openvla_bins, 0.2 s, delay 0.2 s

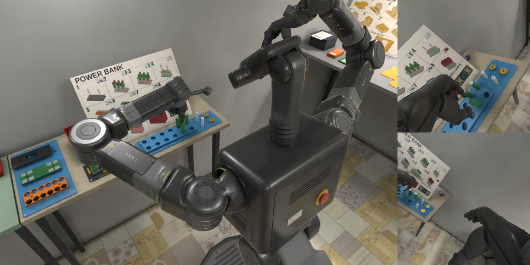R 272 -286 931, 2 74 67, -56 -55 62, 96, tips 15 -12 123, 21 106 124, 4 106 125, -13 107 122, -28 104 102. L -72 -57 1053, 1 74 67, 22 65 -72, 13, tips 15 -27 124, 15 -66 125, 6 -43 74, -10 -40 66, -22 -40 59. Base. Camera 761, -2 -74 -67

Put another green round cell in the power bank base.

128 128 128 128 128 128 255 128 128 128 128 128 128 128 128 128 128 128 128 128 128 128 128 130 129 130 128 128 33 128 128 128 128 128 128 128 128 128 128 128 128 128 128 128 128 128 128
